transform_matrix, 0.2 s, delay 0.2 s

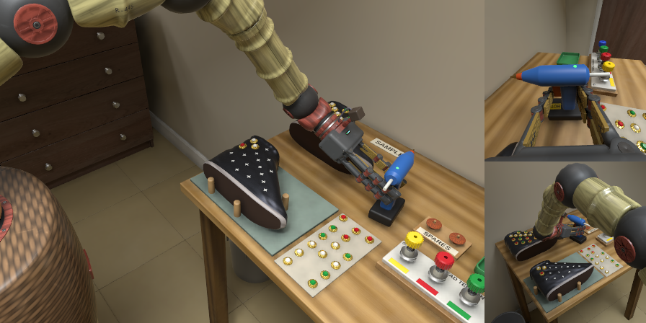R 838 -149 84, 37 -81 -46, -91 -42 1, 47. Camera 226 -577 694, 38 68 -63, 88 -48 0
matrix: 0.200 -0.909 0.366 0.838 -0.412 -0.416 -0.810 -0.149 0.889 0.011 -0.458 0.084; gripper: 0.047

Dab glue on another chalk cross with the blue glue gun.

matrix: 0.377 -0.869 0.320 0.809 -0.321 -0.447 -0.835 -0.126 0.869 0.211 -0.448 0.153; gripper: 0.043
